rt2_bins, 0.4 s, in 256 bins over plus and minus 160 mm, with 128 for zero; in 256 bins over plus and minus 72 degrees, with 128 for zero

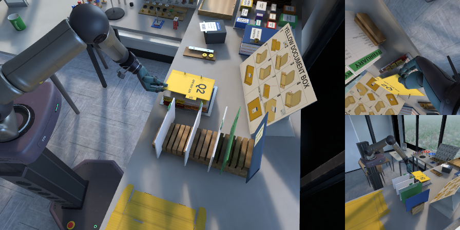R 508 322 102, 99 -12 -10, -12 -19 -98, 0, tips 15 42 124, 23 54 125, 6 53 125, -9 41 58, -20 38 54. Base. Camera 589 -329 882, -4 54 -84, 100 5 -2

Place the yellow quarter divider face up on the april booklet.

0 129 128 119 113 142 125 255 128 128 128 128 128 128 128 128 128 128 128 128 128 128 128 128 128 128
